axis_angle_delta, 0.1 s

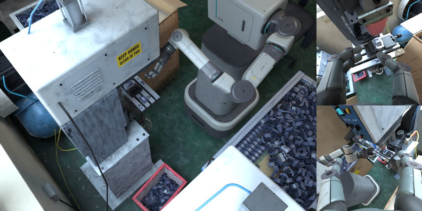R 508 -392 1269, 37 81 -47, 69 -57 -44, 126, tips 0 -75 146, 12 74 147, -12 74 147. L 608 -110 965, 81 -14 -56, -33 -91 -26, 34, tips 0 26 146, 12 -25 147, -12 -25 147. Camera 1105 578 2100, -31 -39 -87, -75 67 -3

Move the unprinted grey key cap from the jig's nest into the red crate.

right position: 0.0 -0.1 0.0; rotation: 0.29 -0.94 -0.18 0.1; index: 0.0 0.0 0.0; middle: 0.0 0.0 0.0
left position: 1.8 -3.4 -2.1; rotation: 0.01 -0.51 0.86 7.0; gripper: 3.4; thumb: 0.0 0.0 0.0; index: 0.0 0.0 0.0; middle: 0.0 0.0 0.0
